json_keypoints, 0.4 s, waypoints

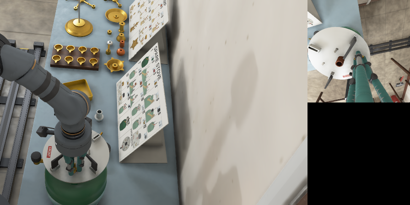R 504 -122 278, 1 0 -100, 51 -86 0, 16. Camera 568 -783 1391, 13 64 -76, 99 -3 15
{"arm": {"points": [502.4, -122.5, 397.8, 494.5, -106.8, 277.7, 512.8, -137.5, 277.8]}}

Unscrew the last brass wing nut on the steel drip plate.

{"arm": {"points": [504.6, -122.8, 397.9, 490.7, -121.4, 277.8, 519.7, -124.3, 277.9]}}
